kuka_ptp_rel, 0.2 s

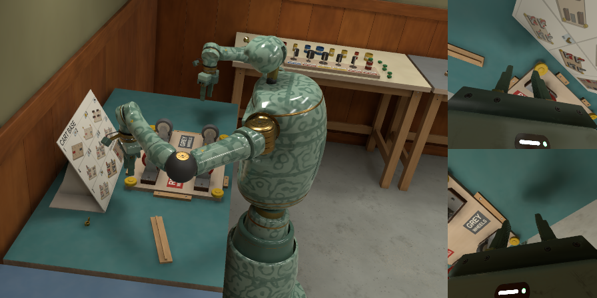R joints 95 77 -76 125 -127 121 24, 392 -347 157, 1 0 -100, -30 -96 -1, 52. L joints 91 56 -75 100 130 -123 -57, 502 314 134, -1 0 -100, 61 -79 -1, 39. Torso joints 284. Base. Camera -9 1641 1073, 12 -85 -50, -97 -21 12

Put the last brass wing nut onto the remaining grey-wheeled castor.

L: PTP_REL {A1 -0.78, A2 2.51, A3 -0.05, A4 -6.80, A5 -2.75, A6 2.61, A7 4.69}
